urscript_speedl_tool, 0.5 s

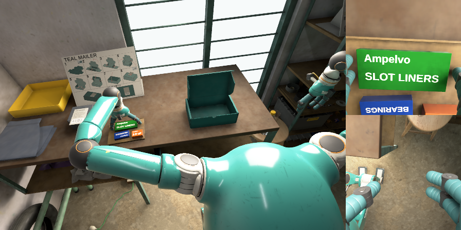R 557 602 583, -2 100 7, 96 0 27, 60, tips 0 -39 145, 12 38 146, -12 38 146. L -305 716 632, -2 99 14, 99 0 15, 126, tips 0 75 145, 12 -74 147, -12 -74 147. Base. Camera 1562, -5 72 69, 100 7 0

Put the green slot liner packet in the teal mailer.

speedl(in_tool([0.000, 0.000, 0.000, 0.00, 0.00, 0.00]), a=5) # right
rq_move(132) # right
set_thumb([0.000, 0.000, 0.000]) # right
set_index([0.000, 0.000, 0.000]) # right
set_middle([0.000, 0.000, 0.000]) # right
speedl(in_tool([-0.001, 0.000, 0.011, 0.00, 0.00, 0.00]), a=5) # left
rq_move(0) # left
set_thumb([0.000, 0.000, 0.000]) # left
set_index([0.000, 0.000, 0.000]) # left
set_middle([0.000, 0.000, 0.000]) # left
set_base([0.000, 0.000, 0.000])
